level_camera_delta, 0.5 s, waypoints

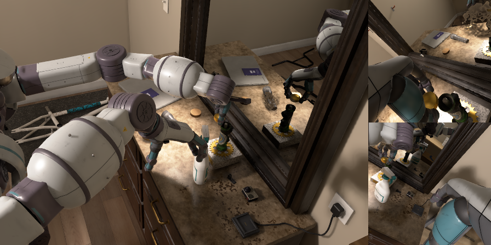R 10 727 674, 0 100 0, 93 0 38, 119, tips 21 -14 152, 30 130 154, 6 130 155. L 199 925 1104, 1 100 3, -11 3 -99, 37, tips 21 -28 153, 30 -84 154, 5 -85 155. Base. Camera 2052, 4 66 75, 100 -5 0

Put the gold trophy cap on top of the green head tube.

R500500499500500500500 L530510495501500500485t501484496i500510498m500506498 B500500500
